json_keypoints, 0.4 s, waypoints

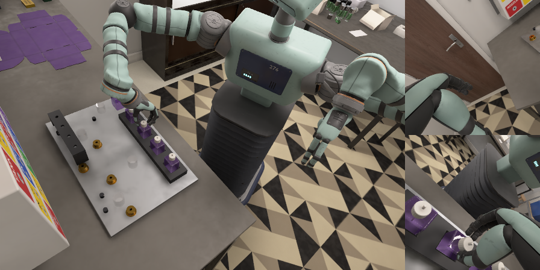R 443 -272 91, 18 2 -98, -84 52 -14, 27, tips 12 20 105, 20 59 105, 6 59 105. L 414 228 310, 0 0 -100, -100 0 0, 81, tips 13 10 103, 18 -89 104, 3 -90 105. Base. Camera 905 119 784, -60 -22 -77, -49 86 14
{"right": {"points": [421.4, -273.7, 209.2, 462.3, -283.7, 94.4, 423.0, -259.5, 87.7], "thumb": [12.5, 19.7, 104.5], "index": [19.7, 58.8, 104.9], "middle": [5.8, 59.0, 105.3]}, "left": {"points": [413.5, 227.8, 430.4, 363.4, 227.5, 310.4, 464.0, 227.6, 310.5], "thumb": [12.7, 10.3, 103.3], "index": [17.8, -89.1, 104.2], "middle": [3.4, -89.6, 105.2]}, "base": [0.0, 0.0, 0.000]}

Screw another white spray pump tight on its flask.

{"right": {"points": [420.7, -273.3, 208.7, 457.9, -281.7, 93.3, 426.0, -261.9, 87.8], "thumb": [12.5, 24.7, 104.5], "index": [19.7, 54.8, 104.9], "middle": [5.8, 54.0, 105.3]}, "left": {"points": [413.3, 226.5, 430.8, 362.9, 226.9, 310.9, 463.5, 227.0, 310.8]}, "base": [-0.1, -0.1, 0.000]}
